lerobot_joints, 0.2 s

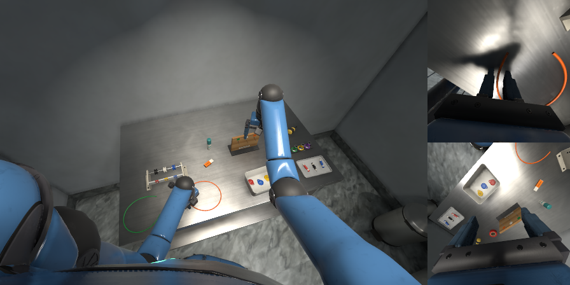R joints -16 42 74 0 -115 16, 629 -56 320, 0 0 -100, 0 100 0, 94. L joints -3 -7 88 0 -81 -113, 383 201 15, 0 0 -100, 90 -44 0, 22. Torso joints 845. Base. Camera 103 17 943, 59 14 -80, 23 -97 0
{"right_j1.pos": -16.2, "right_j2.pos": 41.5, "right_j3.pos": 73.6, "right_j4.pos": 0.0, "right_j5.pos": -115.1, "right_j6.pos": 16.3, "right_grip.pos": 100, "left_j1.pos": -2.7, "left_j2.pos": -6.7, "left_j3.pos": 87.8, "left_j4.pos": 0.1, "left_j5.pos": -80.9, "left_j6.pos": -113.5, "left_grip.pos": 24, "t1.pos": 845.0, "forward.pos": 0.0, "left.pos": 0.0, "turn_left.pos": 0.0}

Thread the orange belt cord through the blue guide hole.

{"right_j1.pos": -16.2, "right_j2.pos": 41.6, "right_j3.pos": 73.5, "right_j4.pos": 0.0, "right_j5.pos": -115.1, "right_j6.pos": 16.3, "right_grip.pos": 100, "left_j1.pos": -2.6, "left_j2.pos": -6.5, "left_j3.pos": 87.3, "left_j4.pos": 0.4, "left_j5.pos": -80.7, "left_j6.pos": -113.7, "left_grip.pos": 24, "t1.pos": 845.0, "forward.pos": 0.1, "left.pos": 0.1, "turn_left.pos": 0.0}
